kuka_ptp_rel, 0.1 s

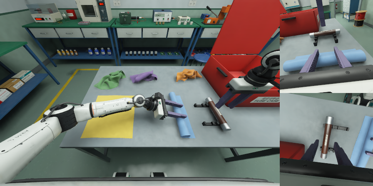R joints 79 77 -78 100 -92 92 -157, 422 -441 897, 0 0 -100, 0 100 0, 56. L joints 56 11 -86 80 -66 23 -61, 421 -234 847, -1 -94 -34, -100 1 0, 57. Torso joints 333. Base. Head 0 48. Camera 149 0 1300, 67 0 -74, 0 -100 0

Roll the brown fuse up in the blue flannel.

L: PTP_REL {A1 -0.21, A2 -1.25, A3 0.06, A4 -1.32, A5 -0.04, A6 0.00, A7 -0.28}
